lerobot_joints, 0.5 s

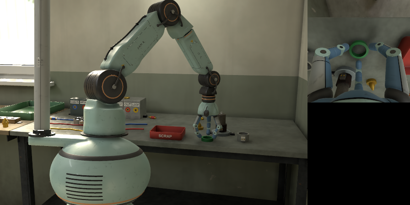R joints 46 35 105 9 35 -109, 325 -359 29, 0 0 -100, 57 82 0, 56, tips 0 -35 146, 32 18 146, -32 18 146. Torso joints 285. Base. Camera -1098 -354 422, 97 16 -17, 17 -99 0
{"j1.pos": 46.2, "j2.pos": 35.2, "j3.pos": 105.1, "j4.pos": 9.3, "j5.pos": 35.0, "j6.pos": -108.6, "grip.pos": 39, "thumb_x.pos": 0.0, "thumb_y.pos": -35.1, "thumb_z.pos": 145.8, "index_x.pos": 31.7, "index_y.pos": 17.8, "index_z.pos": 146.1, "middle_x.pos": -31.6, "middle_y.pos": 18.1, "middle_z.pos": 146.1, "t1.pos": 285.0, "forward.pos": 0.0, "left.pos": 0.0, "turn_left.pos": 0.0}

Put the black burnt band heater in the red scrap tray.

{"j1.pos": 45.9, "j2.pos": 29.9, "j3.pos": 95.0, "j4.pos": 6.9, "j5.pos": 50.1, "j6.pos": -105.1, "grip.pos": 54, "thumb_x.pos": 0.0, "thumb_y.pos": -46.1, "thumb_z.pos": 146.9, "index_x.pos": 39.8, "index_y.pos": 23.2, "index_z.pos": 146.2, "middle_x.pos": -41.0, "middle_y.pos": 23.2, "middle_z.pos": 146.1, "t1.pos": 285.0, "forward.pos": -0.2, "left.pos": 0.3, "turn_left.pos": 0.0}
